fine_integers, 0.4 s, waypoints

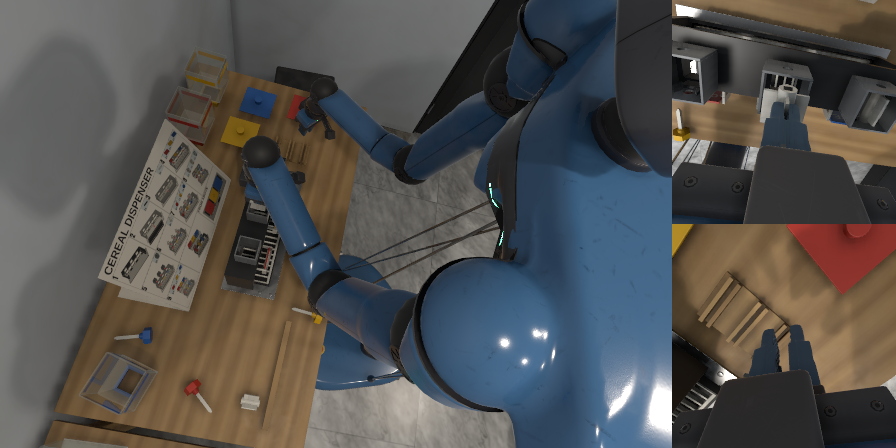R 462 -382 90, 16 -7 -98, -39 -92 0, 14. L 447 -45 224, 1 0 -100, 24 -97 0, 2. Base. Camera 249 336 1179, -1 -39 -92, -90 -40 18
46172,-38224,9008,30330,-6178,2698,1387,44660,-4544,22361,31163,3755,122,247,0,0,0

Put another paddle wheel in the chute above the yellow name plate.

46201,-38215,9023,30329,-6177,2701,1387,44716,-4598,20157,31157,3748,125,47,4,-2,1
